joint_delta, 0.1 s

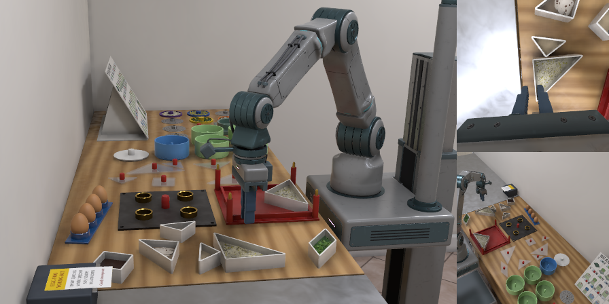R joints -47 32 -3 87 2 61 40, 454 393 132, 0 0 -100, 7 -100 0, 16. Torso joints 458. Base. Camera 672 1470 609, -15 -94 -30, -99 15 2

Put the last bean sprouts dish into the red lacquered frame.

R503526502536501437497500 B500500500
